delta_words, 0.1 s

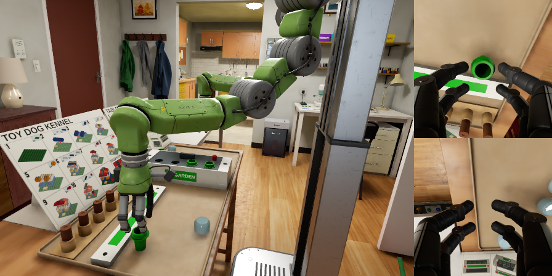R -6 325 1243, 0 100 0, -25 0 -97, 24, tips 18 -20 146, 18 20 147, -18 20 147, -18 -20 146. L -154 366 503, 0 100 0, 0 0 -100, 40, tips 18 28 146, 18 -28 146, -18 -29 147, -18 28 147. Base. Camera 453, 1 29 96, 100 -3 0

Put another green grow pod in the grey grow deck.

R right 0 open 1t500501500i500500500m500500500r500500500 L down 8 close 1t500500500i500500500m500500500r500500500 B500500500
